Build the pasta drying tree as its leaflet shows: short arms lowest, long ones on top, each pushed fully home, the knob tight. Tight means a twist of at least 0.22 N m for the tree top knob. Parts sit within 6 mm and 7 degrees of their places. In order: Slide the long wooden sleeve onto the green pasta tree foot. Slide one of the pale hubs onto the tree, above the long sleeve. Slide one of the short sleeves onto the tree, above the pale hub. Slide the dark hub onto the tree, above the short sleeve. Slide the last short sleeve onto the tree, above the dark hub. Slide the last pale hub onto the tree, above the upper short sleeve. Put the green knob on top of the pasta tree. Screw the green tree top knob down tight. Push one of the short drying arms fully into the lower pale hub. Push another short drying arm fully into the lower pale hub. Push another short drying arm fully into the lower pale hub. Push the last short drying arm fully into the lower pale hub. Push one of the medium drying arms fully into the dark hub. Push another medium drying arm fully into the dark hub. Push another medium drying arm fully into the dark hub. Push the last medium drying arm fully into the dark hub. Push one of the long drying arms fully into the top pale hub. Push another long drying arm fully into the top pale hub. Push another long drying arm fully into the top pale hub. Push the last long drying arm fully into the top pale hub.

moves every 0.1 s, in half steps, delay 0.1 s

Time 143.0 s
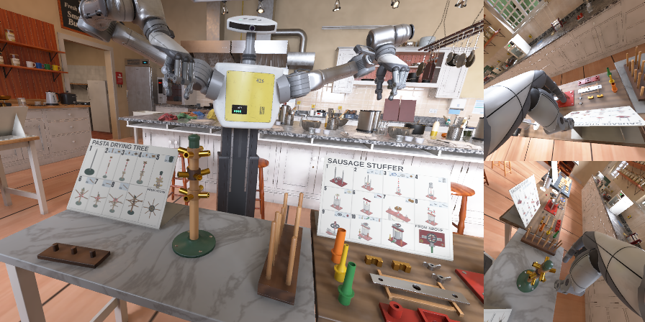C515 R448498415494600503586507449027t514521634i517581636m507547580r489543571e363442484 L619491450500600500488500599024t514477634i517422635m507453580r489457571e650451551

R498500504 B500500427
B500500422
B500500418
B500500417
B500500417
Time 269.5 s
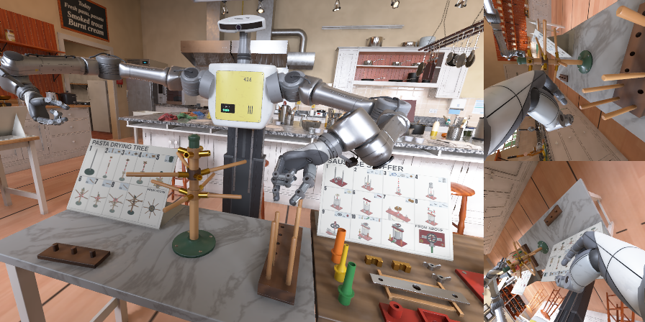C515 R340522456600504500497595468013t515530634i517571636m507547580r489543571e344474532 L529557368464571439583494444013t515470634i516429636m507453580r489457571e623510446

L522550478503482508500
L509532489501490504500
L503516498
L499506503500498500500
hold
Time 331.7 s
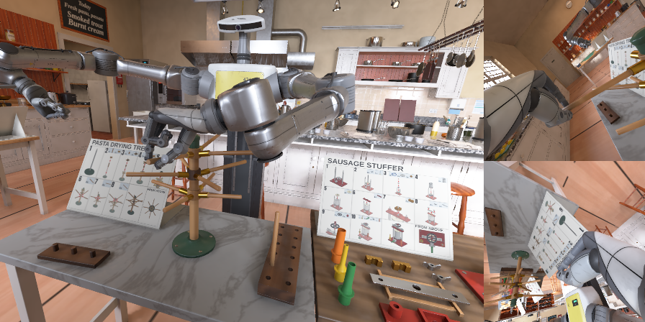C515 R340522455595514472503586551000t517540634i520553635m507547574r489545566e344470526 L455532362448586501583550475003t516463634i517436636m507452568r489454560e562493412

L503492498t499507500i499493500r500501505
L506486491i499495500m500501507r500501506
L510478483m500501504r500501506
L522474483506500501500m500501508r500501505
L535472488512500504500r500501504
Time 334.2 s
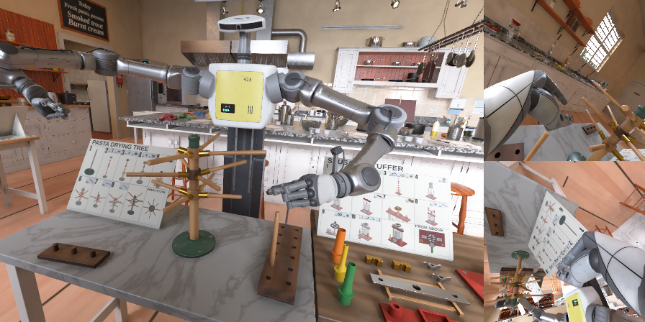C515 R340522455595514472503586551000t517540634i520553635m507547574r489545566e344470525 L522553377407528524529516594013t515470634i516429636m507453580r489457571e627514452

L521530510519484499500
L513518505512490499500
L507508503504494499500
hold
L501500502
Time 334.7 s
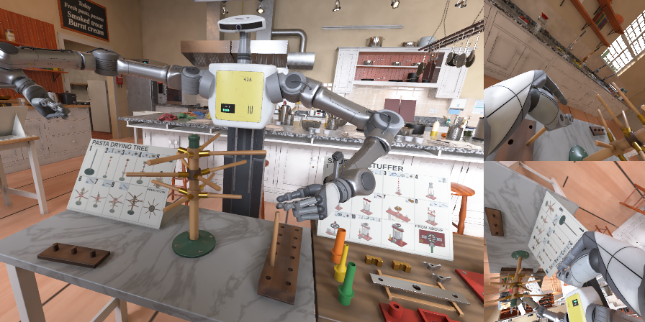C515 R340522455595514472503586551000t517540634i520553635m507547574r489545566e344470525 L527561379405526516516500599013t515470634i516429636m507453580r489457571e630518460

hold
hold
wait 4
L499498503
L498498501
hold
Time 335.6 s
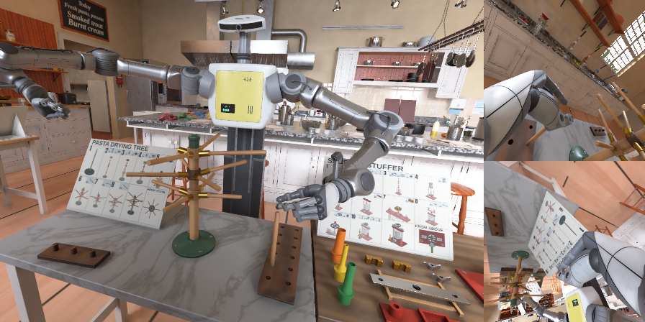C515 R340522455595514472503586551000t517540634i520553635m507547574r489545566e344470525 L527561379405526515516500599013t515470634i516429636m507453580r489457571e630519460

hold
hold
L501504502
L501510502
L500520500
L502530499
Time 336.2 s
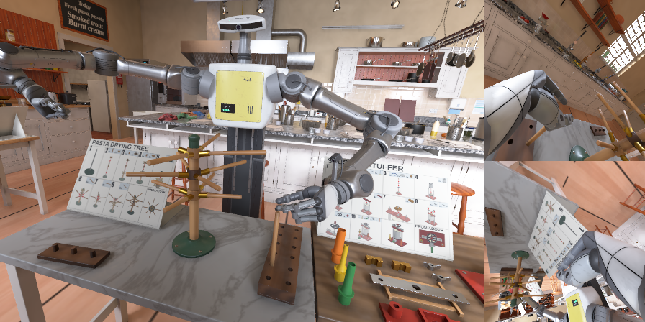C515 R340522455595514472503586551000t517540634i520553635m507547574r489545566e344470525 L526563378405526515516500599013t515470634i516429636m507453580r489457571e629520460

L502536499
L501534502t500499500i500503500
L501526502t500497499i500504499
L501516502t501491498i501510497m500500498r500500498
Lt500501500i500501500m499500500r500500501
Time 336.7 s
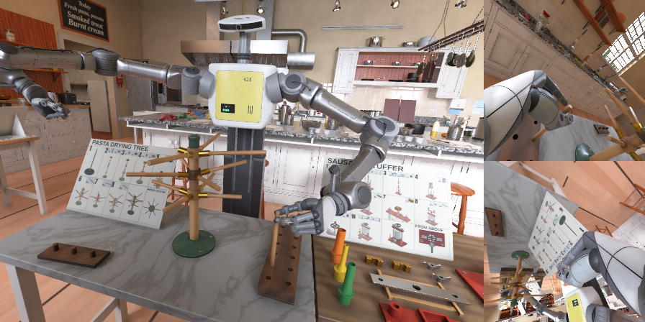C515 R340522455595514472503586551000t517540634i520553635m507547574r489545566e344470525 L526570378405526515516500599009t516468634i517432635m507453580r489457571e627524459

L502502503t500496499i501505499m499500499r500500499
Lt500492498i501508498m500500497r500499497
Lt500501501i500497501m500500501r500500501
Lt499504502i499493502r500500502
Lt499500500i500501500m500500502r500500502
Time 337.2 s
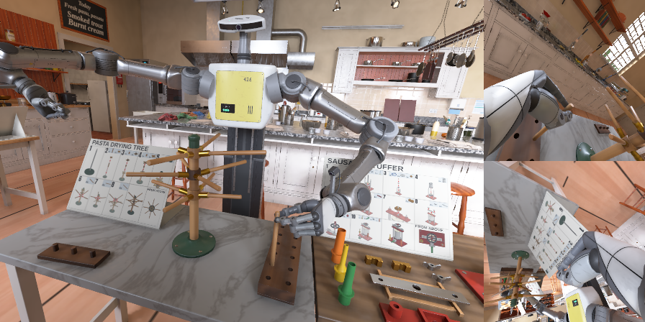C515 R340522455595514472503586551000t517540634i520553635m507547574r489545566e344470525 L526571378405526515516500599004t516464633i517436635m507453579r489456570e627525459

Lt501490497i502512496m500500497r500500497
Lt502483495i503518494
Lt499503501i499496501m500500501r500500501
Lt500497500i500501500m500500502r500500502
Lt500491497i500507497m500500498r500499499
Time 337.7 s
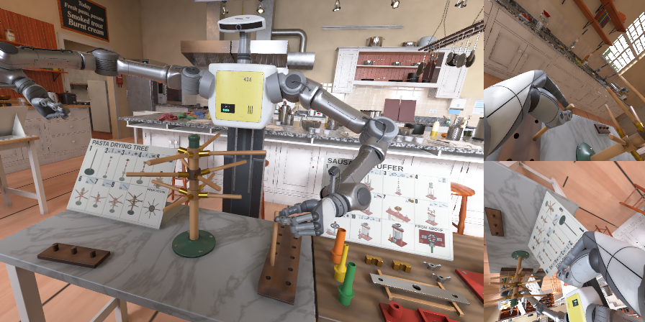C515 R340522455595514472503586551000t517540634i520553635m507547574r489545566e344470525 L526571378405526515516500599001t516463634i518438634m507453579r489457570e627525459

Lt501485495i502514495r500500497
Lt501487495r500500497
L501498502t500487496m500500497r500500497
Lt500492497m500500497r500500497
Lt499507503i499492503m500500505r500500505
Lt499504503i499495503
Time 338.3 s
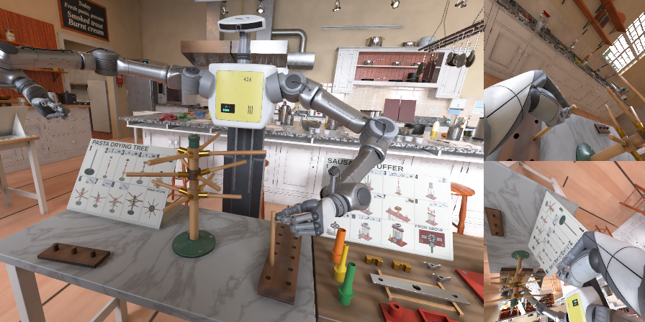C515 R340522455595514472503586551000t517540634i520553635m507547574r489545566e344470525 L526571378405526515516500599000t518456632i518444632m507453574r489456566e627524459

Lt499502503i499497503r500500505
Lt501497501i500502501
Lt501494500i500505500
Lt501496499
Lt501492497i502508497m500500498r500500499
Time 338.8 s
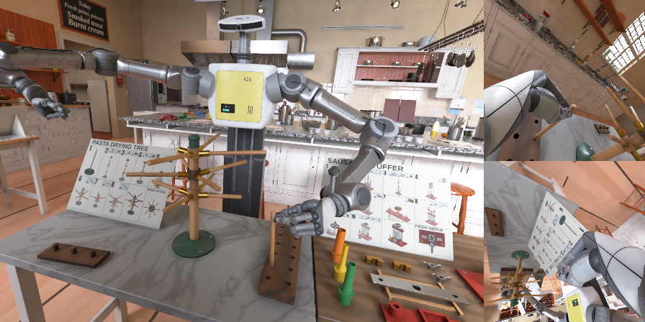C515 R340522455595514472503586551000t517540634i520553635m507547574r489545566e344470525 L526571378405526515516500599000t517458635i517440636m507453580r489456571e627525459

Lt500493497i501507497m500500497r500500497
Lt500492498i501508498m500500496
Lt501493498i501507498m500500497r500500497
Lm500500497r500500497
Lt501492498i502508497m500500497r500500497
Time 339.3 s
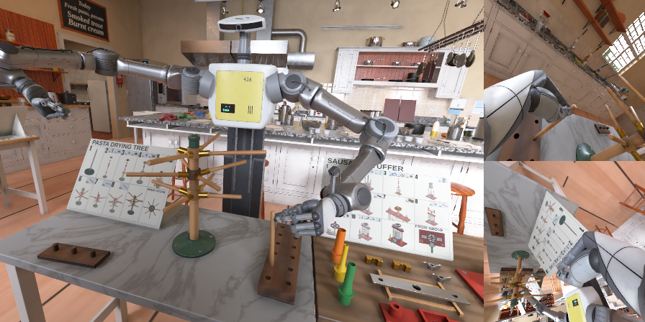C515 R340522455595514472503586551000t517540634i520553635m507547574r489545566e344470525 L526571378405526515516500599000t518455634i518443636m507453576r489456568e627524459

Lt501492498m500500497r500500497
Lt501492498m500500497r500499497
Lt500495498i500506498r500500499
Lt499503499i499498499m500500503r500500503
Lt498512500i498489500m500500507r500501506
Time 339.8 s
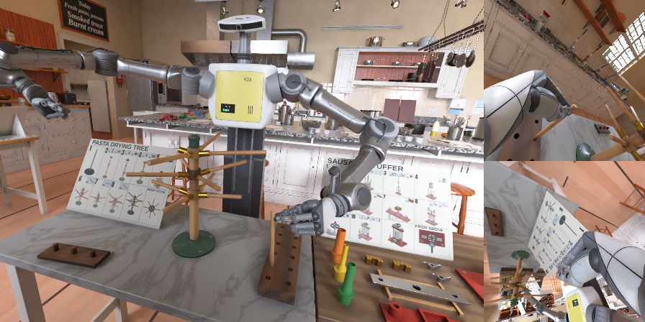C515 R340522455595514472503586551000t517540634i520553635m507547574r489545566e344470525 L526571378405526515516500599000t518455634i518443636m507453572r489456564e627524459

Lt498514500i499486500m500500504r500501506
Lt498512500i499488500m500500502r500500504
Lm500500502r500500502
hold
Lm500500502
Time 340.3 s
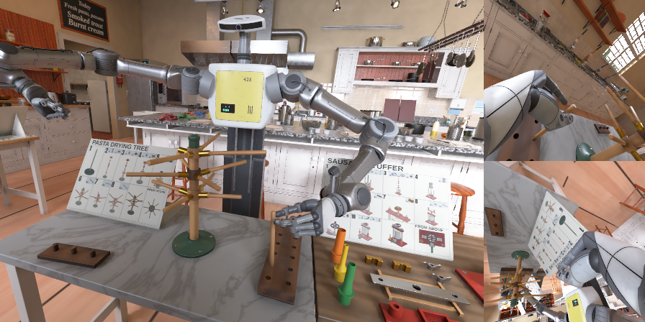C515 R340522455595514472503586551000t517540634i520553635m507547574r489545566e344470525 L526571378405526515516500599013t515470634i517429635m507453579r489457571e627525459

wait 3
L499498503
L497496502501500497500
L492496503501500494500
L489494502500500493500t500499500
L489496502498500494500t500499500
